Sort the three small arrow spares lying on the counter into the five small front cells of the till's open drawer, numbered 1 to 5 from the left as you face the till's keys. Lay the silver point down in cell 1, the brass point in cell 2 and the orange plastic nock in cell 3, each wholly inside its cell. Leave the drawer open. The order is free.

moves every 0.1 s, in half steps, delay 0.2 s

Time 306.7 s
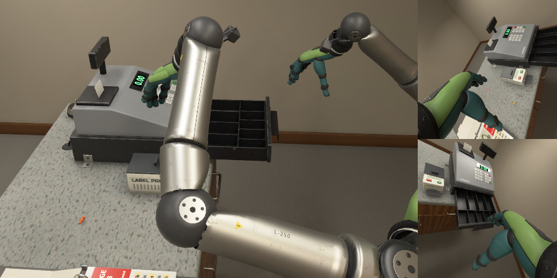C533 R567644536501600500428501569096t515488623i521606624m504606625r487607622l472604602e653646523 L478620464500600500572500430096t515512623i521394624m504394625r487393622l472396602e488617375

hold
Lm500502500
Li498500500m500519499r500511501l500502501
Li496500500m500544485r500542494l502524507
Li495500500m502554462r502563467l506554496
Lm502539457r503549448l507560468
Li498500500m502516471l504536455
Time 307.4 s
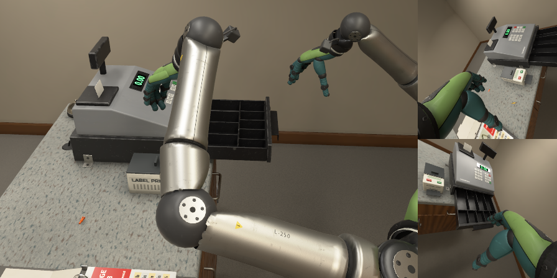C533 R567644536501600500428501569096t515488623i521606624m504606625r487607622l472604602e653646523 L479620464500600500572500430090t515512623i519395624m504418622r487412622l473404606e488617375

Ll501509466
Lm500501494l500500487
Li500501500m500500495r500499495l501499494
L500504500t500494502i500506502
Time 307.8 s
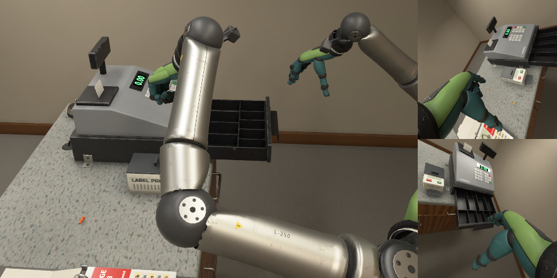C533 R567644536501600500428501569096t515488623i521606624m504606625r487607622l472604602e653646523 L479620464500600500572500430071t515512623i515395624m506457579r490461571l478462564e488617375

L497510500t500489501i500511501l500499498
L496520501t500489501i500515498
L494530502t500490499i500511495
L494538502500502500500t500491495i500510488
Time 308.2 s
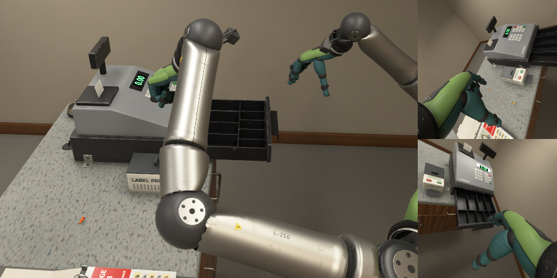C533 R567644536501600500428501569096t515488623i521606624m504606625r487607622l472604602e653646523 L478621464500600500572500430058t515504625i515405626m506457574r490460566l479461560e487617374

L491546502500504500500t500489489i501511485
L488556502500506500500t500489484i501511489
L487566503500508500500t501490487i501510495
L484574503500510500500t501489493i501509499
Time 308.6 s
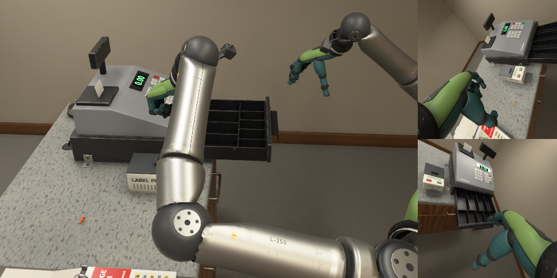C533 R567644536501600500428501569096t515488623i521606624m504606625r487607622l472604602e653646523 L477631465500600499570500429035t516489617i516422610m506457574r490460566l479461560e486622372

L483578504500512500500t501490497e492534475
L483578504500510500500t501489499i501506499e494530474
L484582503500510500500t500494500i500502500
L483580504503512500500t499504500i500503499m500500499r500500499l500500499
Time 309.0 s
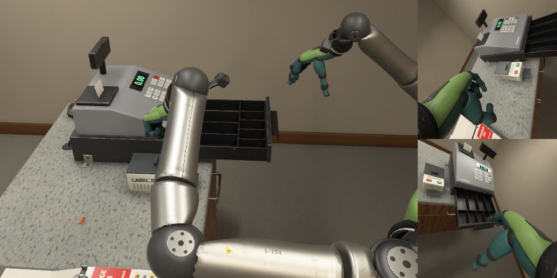C533 R567644536501600500428501569096t515488623i521606624m504606625r487607622l472604602e653646523 L473647466500600499565499424017t517476606i517432608m506457574r490460566l479461560e484629368

L483580504503512500500t500504500i500502500m500500501r499500500l501500500
L483580504500510500500t500499500m500500501r500500501
L481580506500510500500r500500501
L481580506500512500500t501495500e498524488
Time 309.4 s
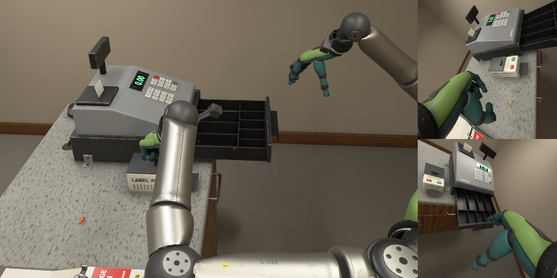C533 R567644536501600500428501569096t515488623i521606624m504606625r487607622l472604602e653646523 L470665467500600500558500418015t517476607i518435608m506457574r490460566l479461559e483637363

L480580504500512500500t500499499i500502499m500500499r500500499
L480578504500510500500t501497498i501505498m500500497r500500497l500500498
L480580504500510500500t500501500i500501500m500499500r500500499l499500500
L481578503501510502500t500498500i500502500m500499500r500500499l500500499
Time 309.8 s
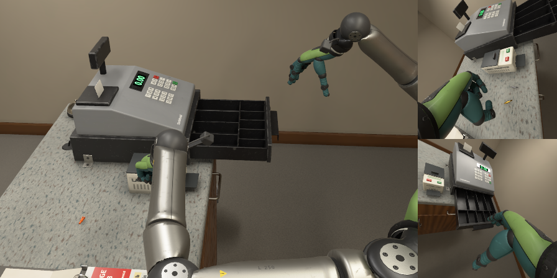C533 R567644536501600500428501569096t515488623i521606624m504606625r487607622l472604602e653646523 L466680468500600499551499414010t517471606i518436608m506457574r490460566l479461560e482643362

L486572502503510500500t500500501i500498501m500500502r500500501l500500501
L491566502r500500501
L497556503500504500500e500512503
L500548503
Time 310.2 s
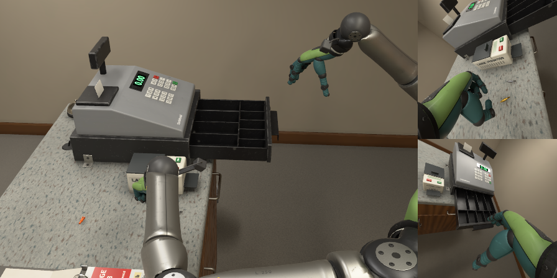C533 R567644536501600500428501569096t515488623i521606624m504606625r487607622l472604602e653646523 L462697468500600500544500410008t517470606i518438607m506456573r490460565l479461559e482649361

L498538501
L499530498
L502522499
L500512500
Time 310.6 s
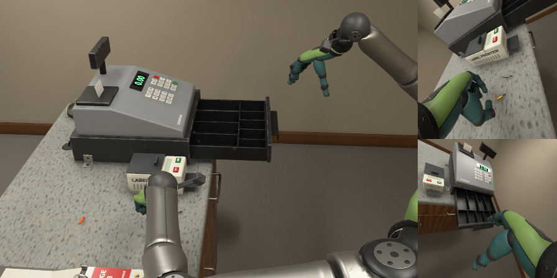C533 R567644536501600500428501569096t515488623i521606624m504606625r487607622l472604602e653646523 L462709469500600500543500410008t518470606i518437608m506457574r490460566l478461559e482652362

hold
hold
hold
L503502500
L506506500
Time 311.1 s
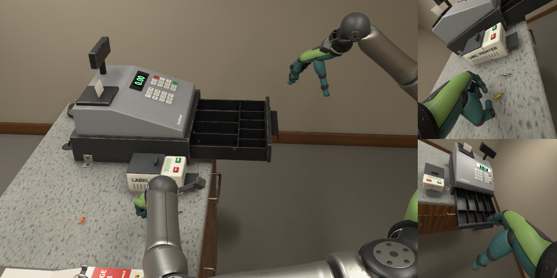C533 R567644536501600500428501569096t515488623i521606624m504606625r487607622l472604602e653646523 L462711469500600500543500410008t518470606i518437608m506457574r490460566l478461559e482653362

L507508502
L507508505
L505508503
L507510502
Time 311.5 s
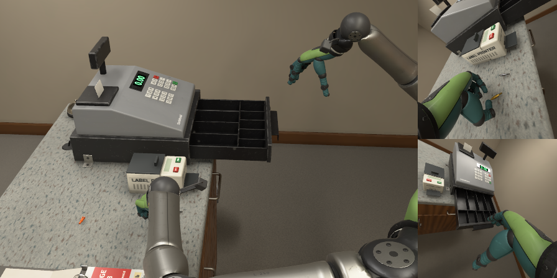C533 R567644536501600500428501569096t515488623i521606624m504606625r487607622l472604602e653646523 L463712469500600500543500410008t518470606i518437608m506457574r490460566l478461559e482653362

L507510502
L505508503
L504508502
L504510502
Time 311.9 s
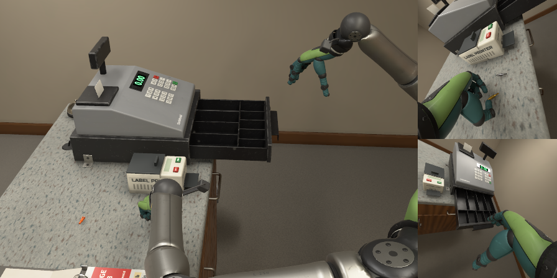C533 R567644536501600500428501569096t515488623i521606624m504606625r487607622l472604602e653646523 L464714469500600500543500410008t518470606i518437608m506457574r490460566l478461559e483654363

L503510503
L501510502
L500512500
L500512500
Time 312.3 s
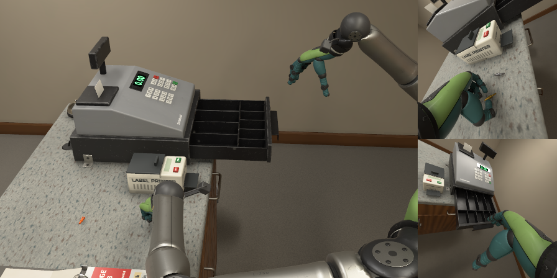C533 R567644536501600500428501569096t515488623i521606624m504606625r487607622l472604602e653646523 L465716470500600500543500410008t518470606i518437608m506457574r490460566l478461559e483655363

L500512500
L500510500
L500510500
L500500500
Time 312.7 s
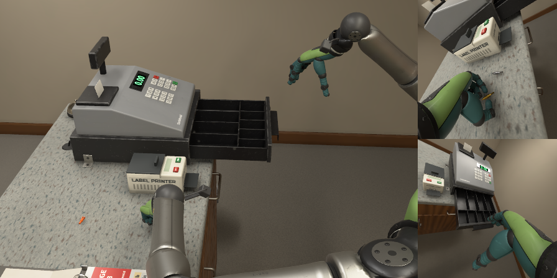C533 R567644536501600500428501569096t515488623i521606624m504606625r487607622l472604602e653646523 L465719470500600500543500410008t518470606i518437607m506457574r490460566l478461559e483656363

Li499499501
hold
hold
hold
hold
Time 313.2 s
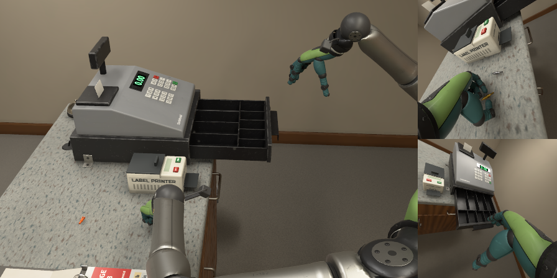C533 R567644536501600500428501569096t515488623i521606624m504606625r487607622l472604602e653646523 L465718470500600500543500410008t517470606i518437607m506457574r490460566l478461559e483656364

Lt500497500i500502500
Lt500495500i500505500
hold
Lt500497500i501505500
Li501505500
Lt500498500
L502502499t500498500i500504500
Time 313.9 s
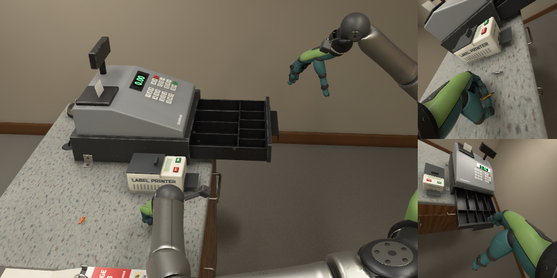C533 R567644536501600500428501569096t515488623i521606624m504606625r487607622l472604602e653646523 L465718470500600500543500410001t518466606i518441608m506457574r490460566l478461559e483656364

Lt500497500i500502500
Lt500500499i500501499
Lt501498498i501503498m500500497r500500498l500500498
Lr500500497l501500497
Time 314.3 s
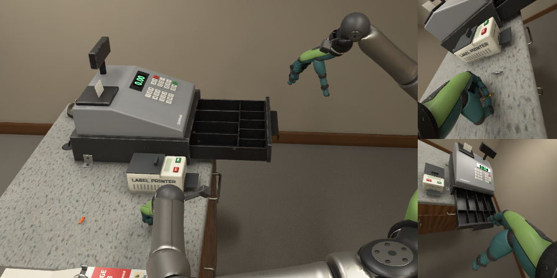C533 R567644536501600500428501569096t515488623i521606624m504606625r487607622l472604602e653646523 L465718470500600500543500410000t517464607i519445608m506457574r490460566l478461559e483656363

L500502500t500497498i500504499m500500497r500500497
Lm500500497r500500497l501499497
Lt500497499m500500497r500500497
Lm500500497r500500497l500500498
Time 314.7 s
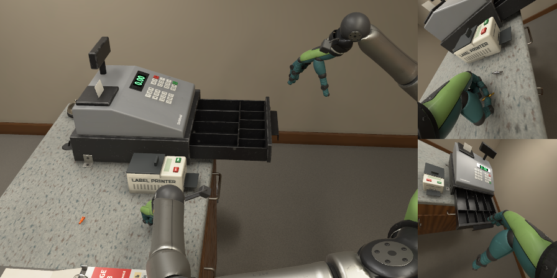C533 R567644536501600500428501569096t515488623i521606624m504606625r487607622l472604602e653646523 L465719470500600500543500410000t518464606i519446607m506457571r490460563l479461557e483656363

R501500502 Lm500500497r500499497l500500498
R511498509 L500492500
R523498517 L500480500m500499498l500499499
R535496525 L503464503
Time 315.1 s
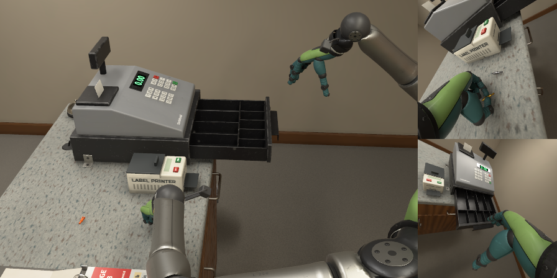C533 R568644536501600500428501569096t515488623i521606624m504606625r487607622l472604602e653646523 L465718470500600500543500410000t518464606i519446607m506457567r490460559l479460554e483656363

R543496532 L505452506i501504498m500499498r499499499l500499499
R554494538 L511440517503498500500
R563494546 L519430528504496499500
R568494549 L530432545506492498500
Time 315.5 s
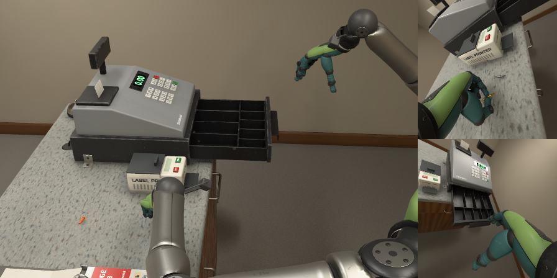C533 R574643542501600500428501569096t515488623i521606624m504606625r487607622l472604602e659647523 L466712470500600500543500410000t518464606i519446608m506456565r490459558l478459553e482654363

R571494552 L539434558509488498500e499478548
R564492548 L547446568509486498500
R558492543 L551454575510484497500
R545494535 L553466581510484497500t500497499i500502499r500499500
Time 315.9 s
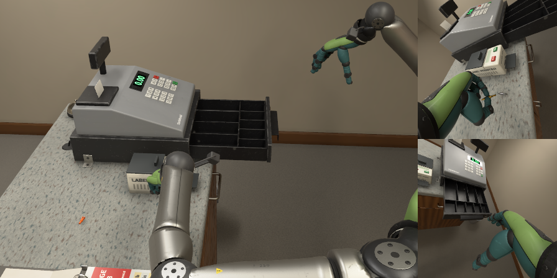C533 R589642552501600499428501569096t515488623i521606624m504606625r487607622l472604602e670648522 L472697480501600505548504412000t518464606i519446608m506455564r490458558l478459552e482650370

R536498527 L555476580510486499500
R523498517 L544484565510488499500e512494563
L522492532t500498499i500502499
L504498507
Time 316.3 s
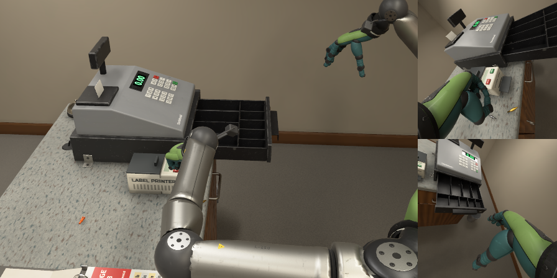C533 R598641559501600499428501569096t515488623i521606624m504606625r487607622l472604602e676648521 L482689495502599512557508418000t518461605i519449606m506455564r490458558l478459552e484649386

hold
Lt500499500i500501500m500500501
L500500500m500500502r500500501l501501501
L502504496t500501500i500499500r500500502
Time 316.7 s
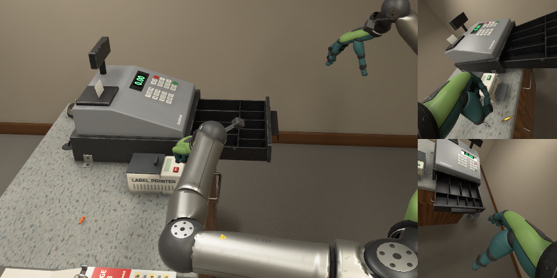C533 R600641561501600499428501569096t515488623i521606624m504606625r487607622l472604602e677648521 L486688501502599515560511421000t518461605i519449606m506455564r490458558l478459552e485648389

R500500500 L502508490t500505502i499493501m500502504r500501504l500500502
L503514479497500500500t500508502i498489501m500500503r500500504l500501505
L507522471493502501500t500508502i498490501m500502505r500502506
L505536472490502501500t500505500i499494500r500502504l500500503
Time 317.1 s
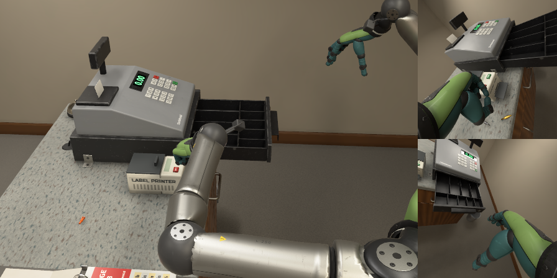C533 R600641561501600500428501569096t515488623i521606624m504606625r487607622l472604602e677648521 L486689500502599515560511421000t518464606i519444607m506457568r490458561l478459554e484649388

L503554479488502502500t500502499m500501504r500501503l500500502
L502564487486502502500m500499503
L502566496486504502500
L500558500490502501500e505512515
